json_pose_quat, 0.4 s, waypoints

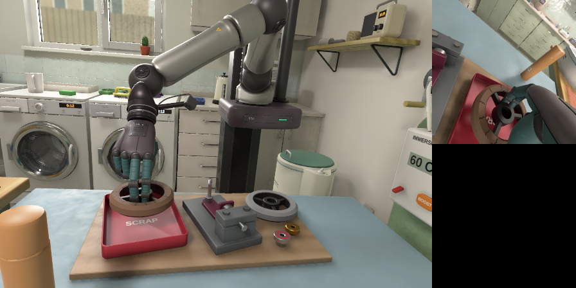R 556 -366 79, 1 0 -100, 100 -7 1, 73, tips 15 3 125, 24 91 125, 6 91 125, -10 42 56, -22 41 51. Camera 1079 -318 330, -95 17 -28, 16 99 7
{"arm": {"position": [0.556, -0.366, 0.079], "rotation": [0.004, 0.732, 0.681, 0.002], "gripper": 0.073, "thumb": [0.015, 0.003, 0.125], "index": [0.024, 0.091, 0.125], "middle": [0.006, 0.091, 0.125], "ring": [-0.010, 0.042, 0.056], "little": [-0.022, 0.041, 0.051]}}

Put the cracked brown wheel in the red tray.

{"arm": {"position": [0.555, -0.366, 0.077], "rotation": [0.006, 0.733, 0.680, 0.003], "gripper": 0.058, "thumb": [0.016, 0.025, 0.124], "index": [0.023, 0.079, 0.126], "middle": [0.006, 0.081, 0.124], "ring": [-0.010, 0.041, 0.057], "little": [-0.021, 0.041, 0.051]}}
